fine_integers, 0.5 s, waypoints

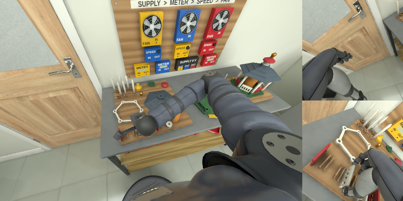R 405 -79 55, 0 0 -100, 100 1 0, 38, tips 15 10 125, 15 83 126, 6 44 74, -10 40 66, -21 39 60. L 421 340 312, 0 0 -100, -100 0 0, 96, tips 15 12 123, 21 -106 124, 4 -106 125, -13 -107 122, -28 -104 102. Base. Camera 121 -32 602, 59 -27 -76, -41 -91 0
40471,-7887,5457,22133,22273,-32,3788,1477,1038,12463,1505,8296,12576,634,4356,7381,-958,4027,6593,-2087,3911,5974,42077,33978,31201,22215,-22204,-1,9600,1509,1201,12308,2107,-10571,12421,399,-10626,12528,-1253,-10684,12157,-2814,-10442,10219,0,0,0

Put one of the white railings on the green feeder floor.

40484,-7881,6553,22133,22270,-31,2218,1469,1356,12463,1502,7852,12527,633,4356,7081,-958,4027,6293,-2087,3911,5674,42074,33970,31204,22223,-22213,11,9600,1509,1200,12309,2107,-10571,12421,399,-10626,12528,-1252,-10684,12157,-2815,-10442,10219,-16,0,-3
